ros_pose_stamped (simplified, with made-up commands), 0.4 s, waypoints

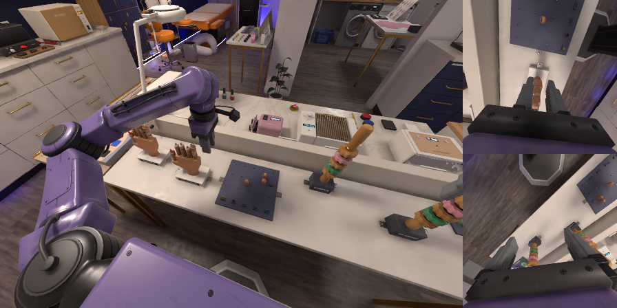R 320 -300 395, 0 0 -100, 50 87 0, 94. L 447 225 220, 0 0 -100, -100 -6 0, 27. Base. Camera 123 26 617, 61 22 -76, 34 -94 0
right_pose: {position: {x: 0.3199, y: -0.2997, z: 0.3945}, orientation: {x: 0.258, y: 0.966, z: 0.000, w: 0.001}}
right_gripper: {position: 0.0940}
left_pose: {position: {x: 0.4472, y: 0.2249, z: 0.2199}, orientation: {x: 0.727, y: -0.686, z: -0.002, w: 0.000}}
left_gripper: {position: 0.0273}
base: {forward: 0.0000, left: 0.0000, turn_left: 0.000}

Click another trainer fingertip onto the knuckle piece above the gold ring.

right_pose: {position: {x: 0.3197, y: -0.2994, z: 0.3948}, orientation: {x: 0.259, y: 0.966, z: 0.000, w: 0.000}}
left_pose: {position: {x: 0.4690, y: 0.0970, z: 0.0932}, orientation: {x: 0.746, y: -0.665, z: 0.001, w: 0.002}}
left_gripper: {position: 0.0275}
